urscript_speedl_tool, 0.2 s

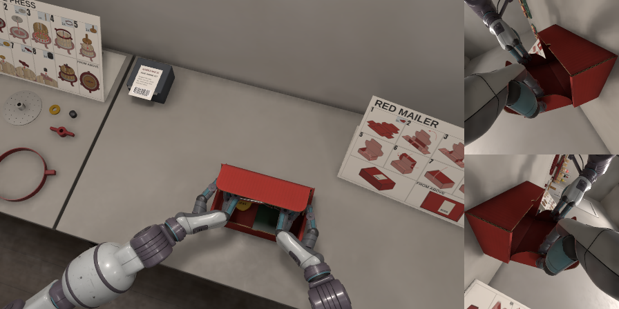R 148 1226 346, 31 18 93, -95 -1 32, 0, tips 22 45 152, 30 63 154, 6 64 152. L -71 1227 416, 25 17 95, -97 1 26, 0, tips 21 -50 152, 30 -68 155, 6 -73 153. Base. Camera 2194, -3 92 38, 100 3 0

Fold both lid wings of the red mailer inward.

speedl(in_tool([0.057, -0.005, -0.032, 0.00, -0.13, 0.00]), a=5) # right
rq_move(255) # right
set_thumb([0.000, 0.000, 0.000]) # right
set_index([0.000, 0.000, 0.000]) # right
set_middle([0.000, 0.000, 0.000]) # right
speedl(in_tool([0.055, 0.003, -0.032, 0.01, -0.14, 0.00]), a=5) # left
rq_move(255) # left
set_thumb([0.000, 0.000, 0.000]) # left
set_index([0.000, 0.000, 0.000]) # left
set_middle([0.000, 0.000, 0.000]) # left
set_base([0.000, 0.000, 0.00])
